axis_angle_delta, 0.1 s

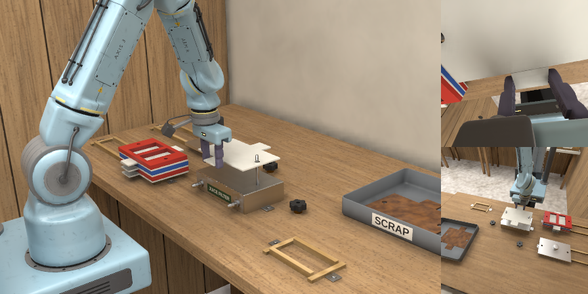R 447 81 110, 0 -1 -100, 1 -100 1, 43. Base. Camera -273 -1059 634, 52 78 -35, 82 -57 -5

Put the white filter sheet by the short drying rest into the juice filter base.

position: 0.0 0.0 -2.8; rotation: 0.22 -0.90 -0.39 0.1; gripper: 3.3
